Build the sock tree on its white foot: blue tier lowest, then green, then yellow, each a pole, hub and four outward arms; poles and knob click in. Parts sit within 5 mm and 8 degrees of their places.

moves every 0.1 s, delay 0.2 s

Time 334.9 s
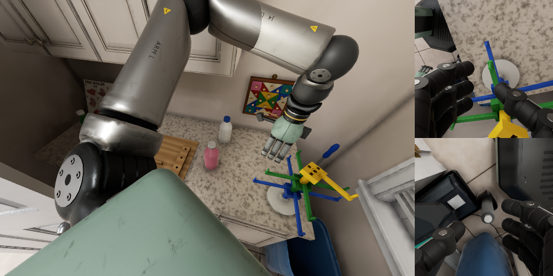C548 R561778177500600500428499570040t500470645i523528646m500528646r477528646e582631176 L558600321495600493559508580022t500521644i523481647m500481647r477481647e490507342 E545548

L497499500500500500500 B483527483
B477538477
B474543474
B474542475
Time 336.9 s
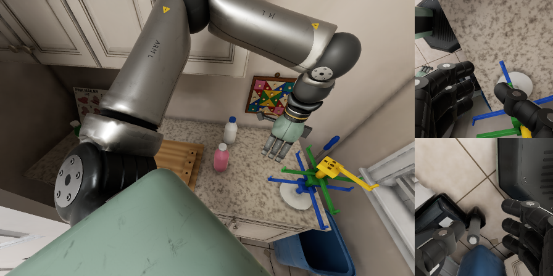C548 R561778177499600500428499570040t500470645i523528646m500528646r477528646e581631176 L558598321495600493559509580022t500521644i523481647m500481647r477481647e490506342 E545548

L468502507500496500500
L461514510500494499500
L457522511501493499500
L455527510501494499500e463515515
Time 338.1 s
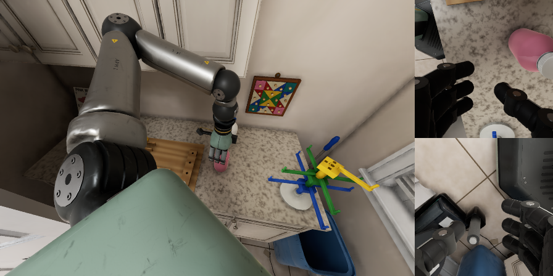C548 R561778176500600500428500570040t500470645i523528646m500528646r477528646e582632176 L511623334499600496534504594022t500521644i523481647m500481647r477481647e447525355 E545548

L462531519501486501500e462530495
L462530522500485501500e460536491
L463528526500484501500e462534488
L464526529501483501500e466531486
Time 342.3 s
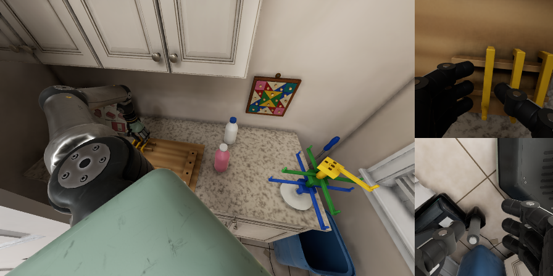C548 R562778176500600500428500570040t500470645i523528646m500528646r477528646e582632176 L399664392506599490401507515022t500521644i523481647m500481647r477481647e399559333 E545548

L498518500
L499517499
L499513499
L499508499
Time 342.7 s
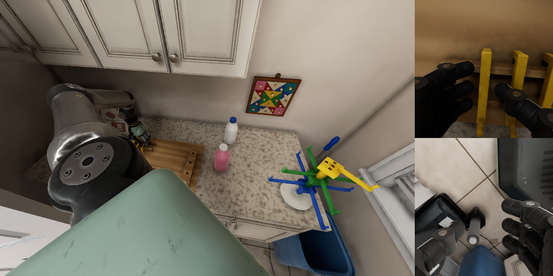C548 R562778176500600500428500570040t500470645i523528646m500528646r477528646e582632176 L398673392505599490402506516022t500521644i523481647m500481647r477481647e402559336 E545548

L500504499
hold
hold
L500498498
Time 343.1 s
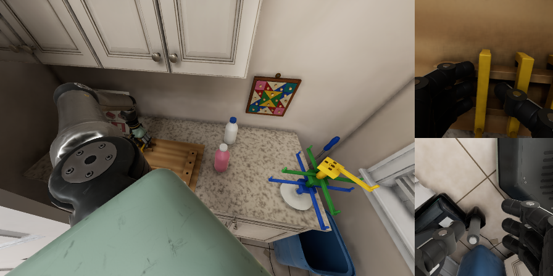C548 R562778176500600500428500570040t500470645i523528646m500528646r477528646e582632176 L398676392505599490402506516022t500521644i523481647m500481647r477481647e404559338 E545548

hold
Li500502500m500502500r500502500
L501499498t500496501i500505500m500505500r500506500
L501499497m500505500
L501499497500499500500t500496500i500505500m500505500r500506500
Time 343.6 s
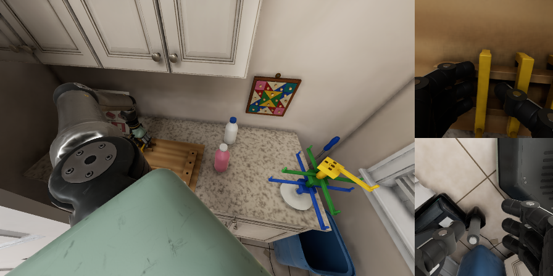C548 R562778176500600500428500570040t500470645i523528646m500528646r477528646e582632176 L398676392505599490402506516021t500521645i523481647m500482647r477482647e404559338 E545548

Lt500494500i500505500m500505500r500506500
L500498499t500494500i500505500m500505500r500506500
Li500505500m500506500r500506500
Lt500498499i500501499m500501499r500502499
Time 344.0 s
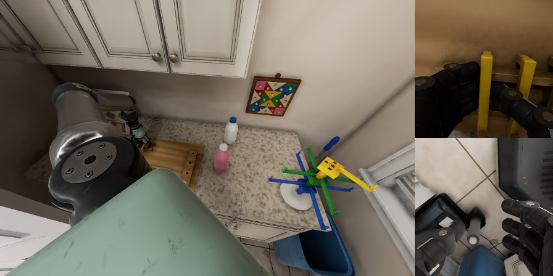C548 R562778176500600500428500570040t500470645i523528646m500528646r477528646e582632176 L398676392505599490401506515011t500516645i523487647m500488647r477489647e403559338 E545548

Lt500489495i500505498m500505498r500506497
Lt500479489i500510495m500510495r500510494
Lt500473485i500514494m500514494r500514493
hold
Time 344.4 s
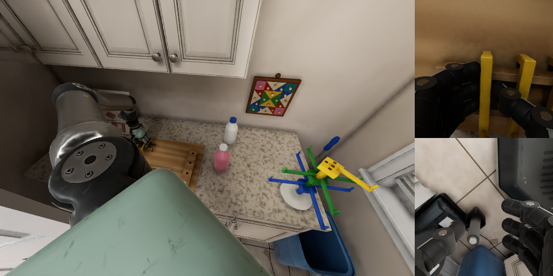C548 R562778176500600500428500570040t500470645i523528646m500528646r477528646e582632176 L398676392505599490401506515008t500515645i523488647m500489647r477490647e403559338 E545548

Lt500475487i500514494r500514494
Lt500476487
hold
L500497498
L500491498
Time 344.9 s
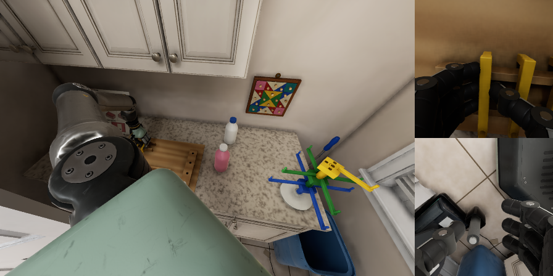C548 R562778176500600500428500570040t500470645i523528646m500528646r477528646e582632176 L398676392505599490401506515006t500513644i523488646m500489647r477491646e403559338 E545548

L500484497
L499478491
L498474484e479494479
L496476471
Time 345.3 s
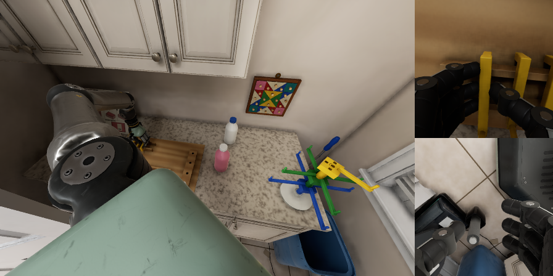C548 R561778176500600500428500570040t500470645i523528646m500528646r477528646e582632175 L398672391505599491401506515006t500513644i523488646m500489647r477491646e401559336 E545548

L495481459
L502488458
L510494463500499500500
L525499469500497500500e489493479
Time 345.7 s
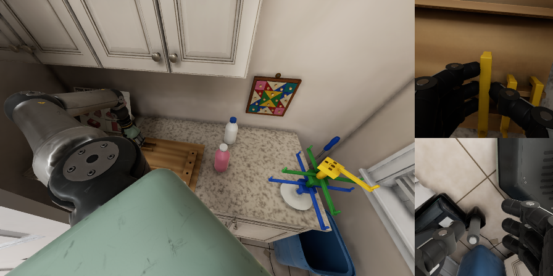C548 R562778176500600500428500570040t500470645i523528646m500528646r477528646e582632176 L397663378505599491401506515006t500513644i523489646m500489647r477491646e390557322 E545548

L538503475500496499500e494496489
L547506481500495499500e499502498
L552508486500495500500e504506506
L553505488500495500500
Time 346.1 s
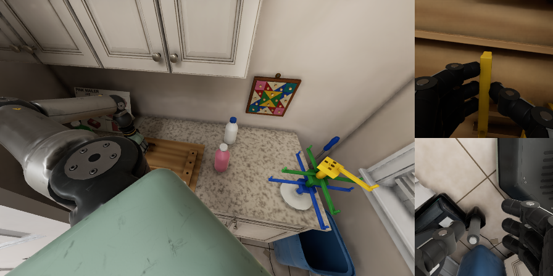C548 R562778177500600500428500570040t500470645i523528646m500528646r477528646e582632176 L409663366505600492401506511006t500513644i523489646m500490647r477491646e384555312 E545548

L553502488500495499500
L553498487500495499500
L553494485500495500500
L552489484500494500500
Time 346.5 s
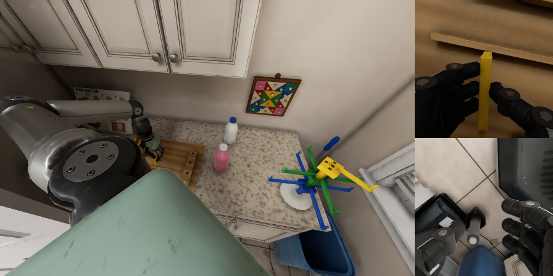C548 R561778176500600500428500570040t500470645i523528646m500528646r477528646e582632176 L429665361506600492400506504006t500513644i523489646m500489647r477491646e386557316 E545548

L551485483500494499500
L549482482500495499500
L548479482500495499500
L546477482500495499500
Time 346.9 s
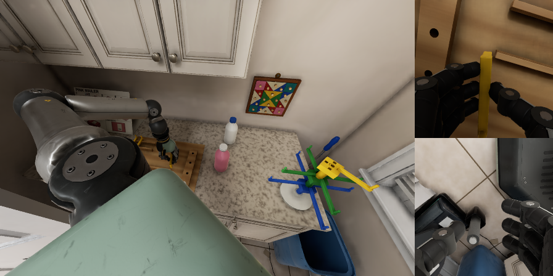C548 R561778176500600500428500570040t500470645i523528646m500528646r477528646e582632176 L454660354507599493400506495006t500513644i523489646m500490647r477491646e392557325 E545548

L546475481500495499500
L544473482500495500500
L543470482500495500500
L542468482500495499500
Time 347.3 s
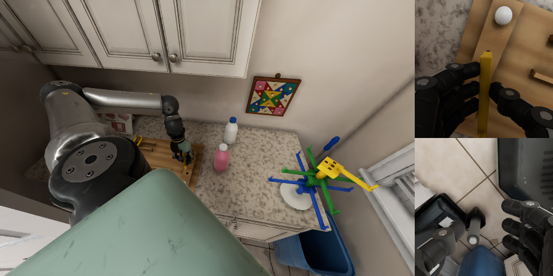C548 R561778176500600500428500570040t500470645i523528646m500528646r477528646e582632176 L475650346508599493401507488006t500513644i523489646m500490647r477491646e400556335 E545548

Re500500499 L540466481500494499500e533487524
L539464481499494499500
L539462483500495499500
L539464482499495500500e541473520
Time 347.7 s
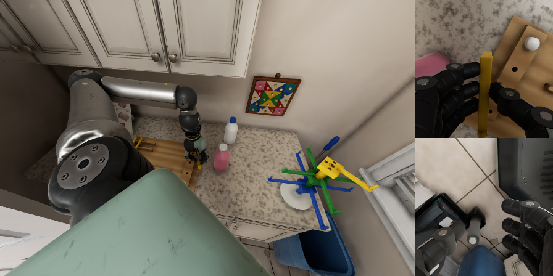C548 R561778176500600500428500570040t500470645i523528646m500528646r477528646e582632175 L492636339509599494402507480006t500513644i523489646m500490647r477491646e413553346 E545548

L540465484499495500500e544462515
L542465486500494500500e545454510
L542466488500494499500e543456503
L543467490499494499500e542463500
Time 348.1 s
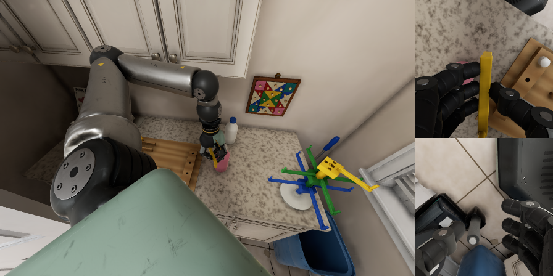C548 R561778176500600500428500570040t500470645i523528646m500528646r477528646e582632175 L509621332509599494404507473006t500513644i523489646m500490647r477491646e431540354 E545548

L544469491499494500500e542464497
L545470493500494500500t500477488i500515493m500514493e544466493
L546473495500495499500e541474492
L549475496500494499500
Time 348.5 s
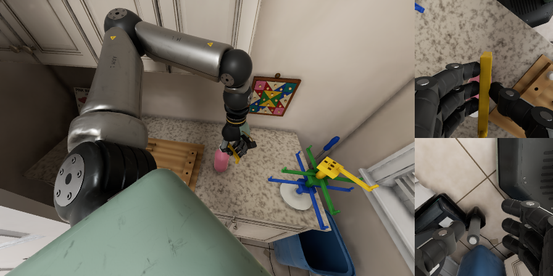C548 R561778176500600500428499570040t500470645i523528646m500528646r477528646e582632175 L528607329509599495407507464006t500513644i523489646m500490647r477491646e450523355 E545548

L549478497500494499500
L550482498500494499500
L551485499500495499500
L551488500500495500500e546492483
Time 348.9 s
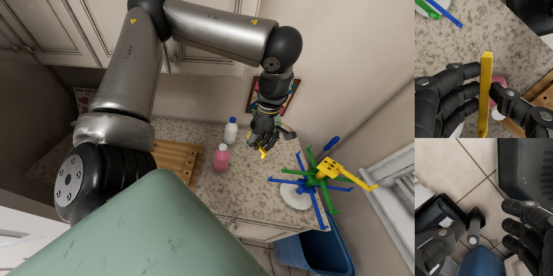C548 R561778176500600500428499570040t500470645i523528646m500528646r477528646e581632176 L550597328510599496411507456006t500513644i523489646m500490646r477491646e469513351 E545548

L551492501500494500500e547494480
L552495501500494500500e548499479
L553497501500495499500e549503477
L553500502500495499500e549506473
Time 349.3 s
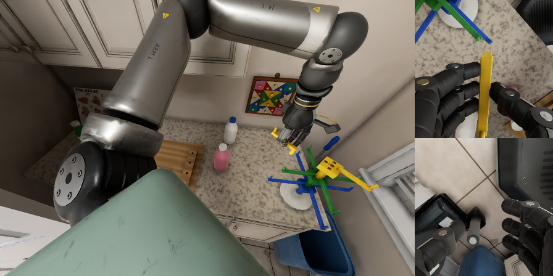C548 R561778176500600500428499570040t500470645i523528646m500528646r477528646e581632175 L573593328510599496415506448006t500513644i523489646m500490646r477491646e490509344 E545548

L551504503500495499500
L545509503501496499500
L537514502501496499500
L521515501
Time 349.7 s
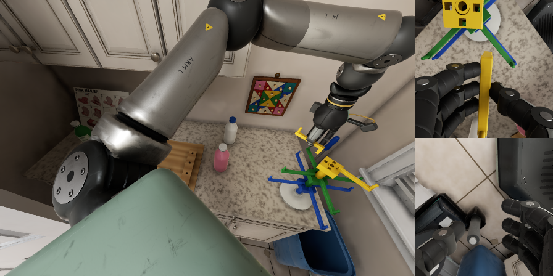C548 R560778176499600500428499570040t500470645i523528646m500528646r477528646e581632175 L596594329510599496419506442006t500513644i523489646m500490646r477491646e511512333 E545548

L508514502
L500508502
hold
hold
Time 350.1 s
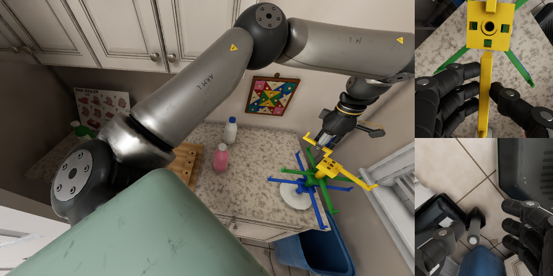C548 R560778177500600500428499570040t500470645i523528646m500528646r477528646e581632176 L605600330510599497420506440006t500513644i523489646m500490646r477491646e522518326 E545548

hold
hold
hold
L497500501
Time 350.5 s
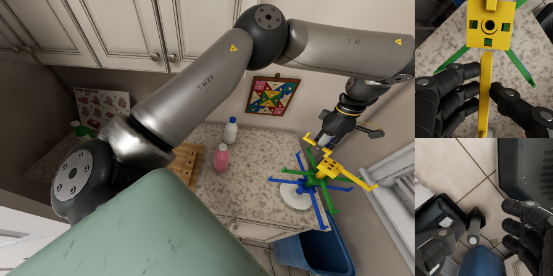C548 R561778176500600500428499570040t500470645i523528646m500528646r477528646e581632175 L605600329511599497420507440006t500513644i523489646m500490646r477491646e522519326 E545548

L496500502
L496499501
hold
hold
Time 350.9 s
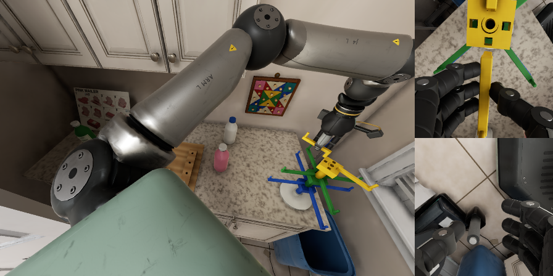C548 R560778176500600500428499570040t500470645i523528646m500528646r477528646e581632175 L605601330511599497420507440006t500513644i523489646m500490646r477491646e522519327 E545548

hold
L499500499
L500501498
L500502497
L501502497
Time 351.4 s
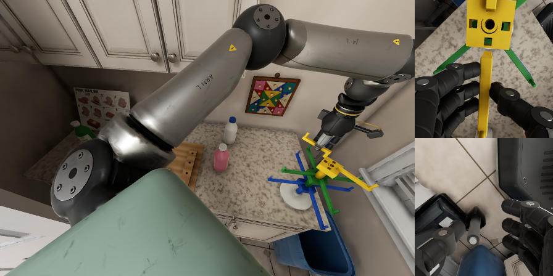C548 R560778176500600500428499570040t500470645i523528646m500528646r477528646e581632175 L605601330511599497420507440006t500513644i523489646m500490646r477491646e522519327 E545548

L501502497500501500500
L501502497
L501502497
L501503497
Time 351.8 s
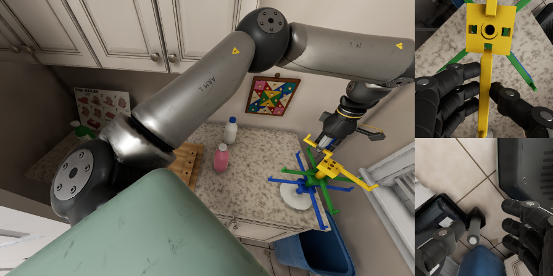C548 R560778176500600500428499570040t500470645i523528646m500528646r477528646e581632175 L606602328511599497420507441006t500513644i523489646m500490646r477491646e523520326 E545548

L500503497501501500500
L499503498
L499504499
L498504500
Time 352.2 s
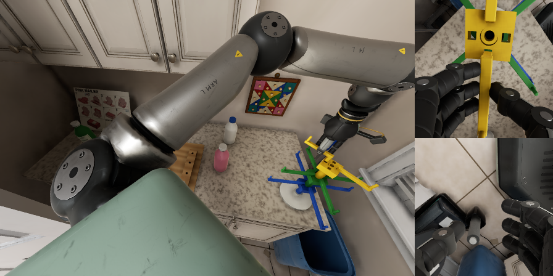C548 R560778176500600500428499570040t500470645i523528646m500528646r477528646e581632175 L607604327510599497419507441006t500513644i523489646m500490646r477491646e524521325 E545548

L498504500
L498505500
L498505500
L498504500
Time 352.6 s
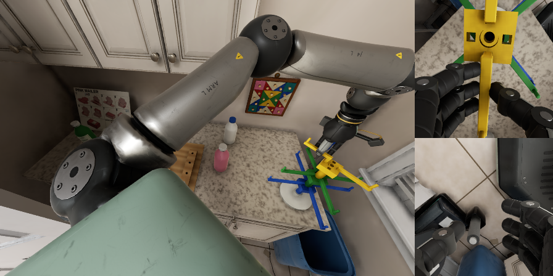C548 R560778176500600500428499570040t500470645i523528646m500528646r477528646e581632175 L608606327511599498419507441006t500513644i523489646m500490646r477491646e525522325 E545548

L497504500
L497504500
L498504500
L498505499
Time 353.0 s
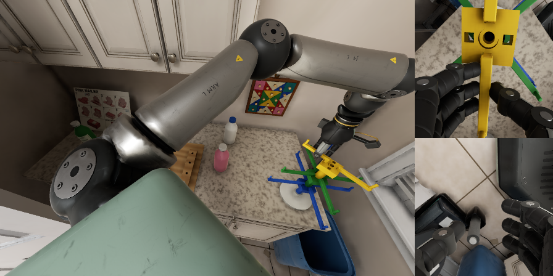C548 R560778176500600500428499570040t500470645i523528646m500528646r477528646e581632176 L607608327510599497419507441006t500513644i523489646m500490646r477491646e525523326 E545548

L498505499
L498504500
L498502500
hold
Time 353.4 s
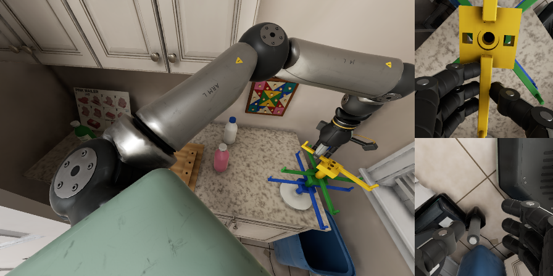C548 R560778176500600500428499570040t500470645i523528646m500528646r477528646e581632175 L607610327511599498419507441006t500513644i523489646m500490646r477490647e525525326 E545548

L498499500
Li500513495m500514494
hold
hold
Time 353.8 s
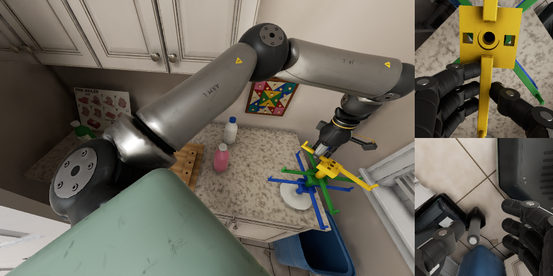C548 R561778176500600500428499570040t500470645i523528646m500528646r477528646e581632176 L608610327511599497419507441006t500513644i523489646m500490646r477490647e525525326 E545548

hold
hold
L498500499t500488495i500507497m500507497r500508497
Lt500501500i500501500m500501500r500501500
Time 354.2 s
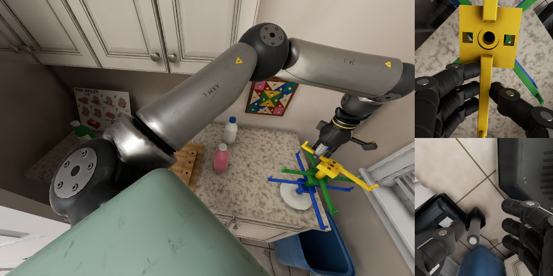C548 R560778176500600500428499570040t500470645i523528646m500528646r477528646e581632176 L608610327511599497419507441006t500513644i523489646m500490646r477490647e525525326 E545548

Li500499500m500499500r500499500
hold
Lt500500499i500498500m500499500r500499500
Lm500499500r500499500
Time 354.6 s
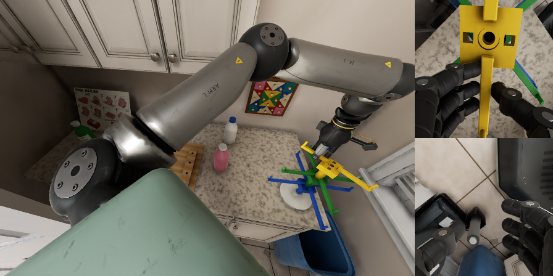C548 R561778176500600500428499570040t500470645i523528646m500528646r477528646e581632175 L608610327511599497419507441010t500516645i523488646m500489647r477489647e525525326 E545548

Lt500504499i500494500m500494499r500495499
Lt500506500i500492501m500493500r500492500
Li500491501r500493500
Lt500503501i500493501
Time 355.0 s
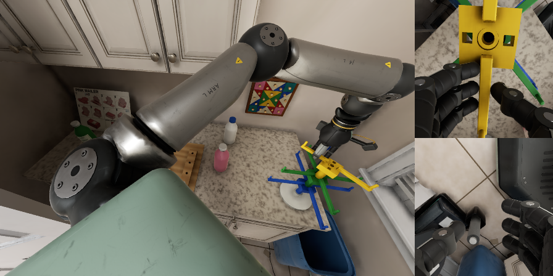C548 R560778176500600500428499570040t500470645i523528646m500528646r477528646e581632175 L607610327511599497419507441014t500517644i523486646m500486646r477487647e525525326 E545548

Lt500500501i500494501
hold
hold
L498492500i500499501
L497483500
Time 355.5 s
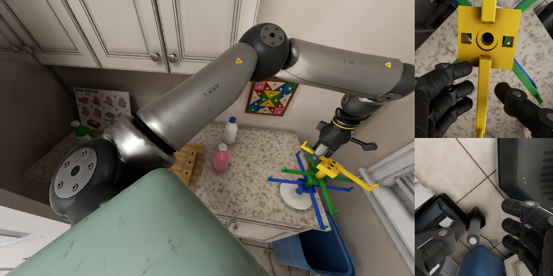C548 R560778176500600500428499570040t500470645i523528646m500528646r477528646e581632176 L607610327511599497419507441022t500521645i523478646m500481646r477481647e525525326 E545548

L494469500i500503500
L490459501
L480458502500502499500i500503499
L470464503500503499500
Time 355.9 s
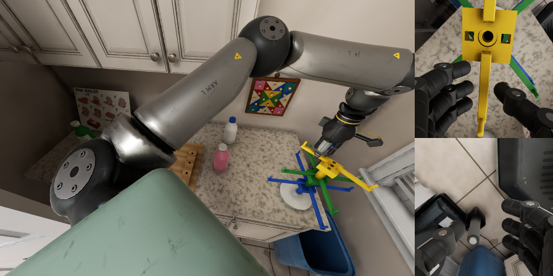C548 R560778176500600500428499570040t500470645i523528646m500528646r477528646e581632175 L607604327511599498419507441022t500520645i523477647m500481646r477481647e524521325 E545548

L459472505500504498500e460473520
L450481506500505498500i500501500e451474523
L445492505500505499500e451485524
L445499505500506500500e452494524
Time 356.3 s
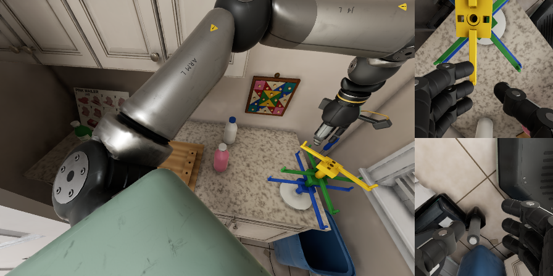C548 R560778177500600500428499570040t500470645i523528646m500528646r477528646e581632176 L595588328513599498417509445022t500520645i523480646m500481646r477481647e510510332 E545548

L446503505500506500500e453499523
L447506505501506500500e453502521
L446509505501506500500e454505518
L447512505500506501500e455508515
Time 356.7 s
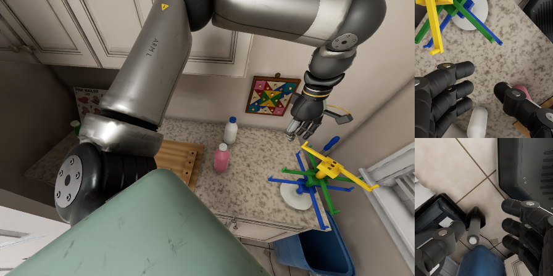C548 R561778176500600500428500570040t500470645i523528646m500528646r477528646e582632175 L573587331514599497413511452022t500520645i523481646m500481646r477481647e488506342 E545548

L447514505500506501500
L448517504500506501500
L450520504500506501500
L452522505500506501500
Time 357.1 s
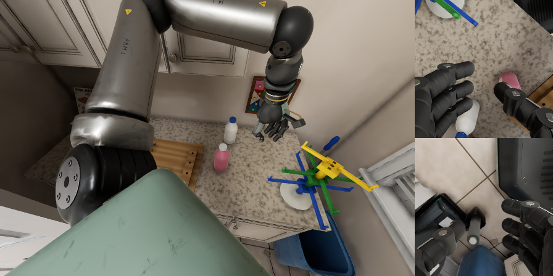C548 R561778176500600500428500570040t500470645i523528646m500528646r477528646e582632175 L550592333514599497409512460022t500520645i523481646m500481646r477481647e467509349 E545548

L453525505500506501500e460520505
L453527505501506501500e460521502
L454528505501505501500e461525501
L455529506500505501500e462530499
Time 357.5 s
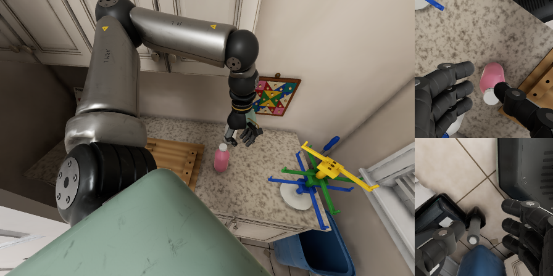C548 R561778176500600500428500570040t500470645i523528646m500528646r477528646e582632175 L529602335513599496406511469022t500520645i523481646m500481646r477481647e448518352 E545548

L456531508500505502500
L458532509501505501500
L460533510501505501500
L460534510501505501500
